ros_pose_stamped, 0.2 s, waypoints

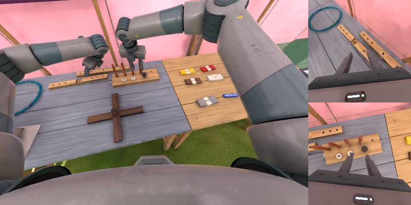R 697 79 137, 31 -6 -95, -17 -99 0, 48. L 701 395 116, 22 61 -76, 94 -34 -1, 58. Base. Camera 128 -1 580, 56 -2 -83, -4 -100 0
right_pose: {position: {x: 0.6971, y: 0.0793, z: 0.1373}, orientation: {x: 0.983, y: -0.085, z: 0.161, w: 0.015}}
right_gripper: {position: 0.0477}
left_pose: {position: {x: 0.7012, y: 0.3949, z: 0.1161}, orientation: {x: -0.770, y: -0.537, z: -0.282, w: 0.200}}
left_gripper: {position: 0.0575}
base: {forward: 0.0000, left: 0.0000, turn_left: 0.000}

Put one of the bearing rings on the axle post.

right_pose: {position: {x: 0.6983, y: 0.1171, z: 0.1338}, orientation: {x: 0.975, y: 0.008, z: 0.223, w: -0.001}}
left_pose: {position: {x: 0.7117, y: 0.4317, z: 0.1114}, orientation: {x: -0.704, y: -0.618, z: -0.264, w: 0.230}}
